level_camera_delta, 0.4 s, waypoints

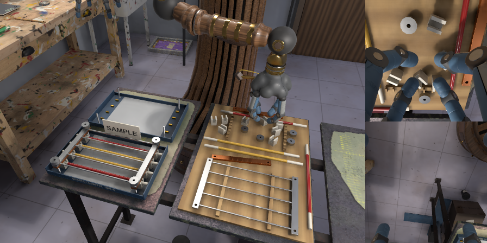R -420 493 1440, 0 100 0, 63 0 -77, 195, tips 0 -110 179, 109 0 179, 0 109 179, -109 0 179. L 290 648 791, 0 100 0, -48 0 87, 40, tips 0 30 179, 30 0 179, 0 -30 179, -30 0 179. Camera 730, 0 65 76, 100 1 0

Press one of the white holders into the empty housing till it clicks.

R500500500500500500500 L487500504500514500501t500500500i500500500m500500500r500500500
